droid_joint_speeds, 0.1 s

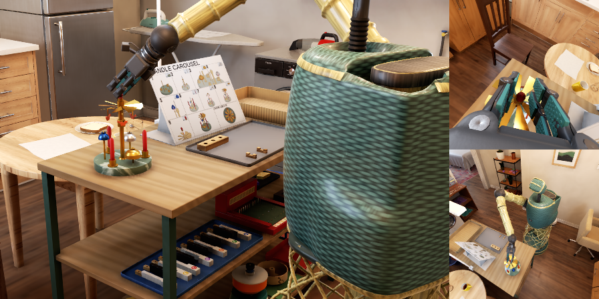R joints 135 3 50 99 84 29 75, 791 240 267, 60 38 -71, 53 -85 0, 31. Torso joints 586. Base. Camera -852 1111 708, 74 -59 -33, -62 -79 2

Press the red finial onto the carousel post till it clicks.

[0.10, 0.08, 0.05, 0.08, 0.12, 0.05, -0.09, 0.37, 0.000, 0.000, 0.000, 0.00]
